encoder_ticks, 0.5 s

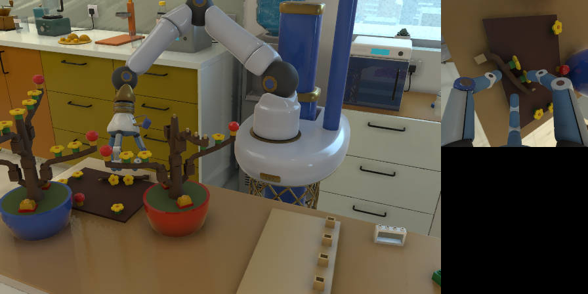R joints 107 55 58 107 -24 37 -5, 367 -357 48, 45 20 -87, 71 -67 22, 50, tips 0 -34 147, 28 16 147, -28 17 147. Torso joints 503. Base. Camera 1198 289 585, -84 -35 -42, -39 92 1
3261,2677,2706,3264,1774,2473,1987,50,0,-34,147,28,16,147,-28,17,147,503,0,0,2048

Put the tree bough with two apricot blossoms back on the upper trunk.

3202,2663,2714,3218,1711,2567,1882,68,0,-42,147,37,21,147,-36,21,147,503,0,0,2048
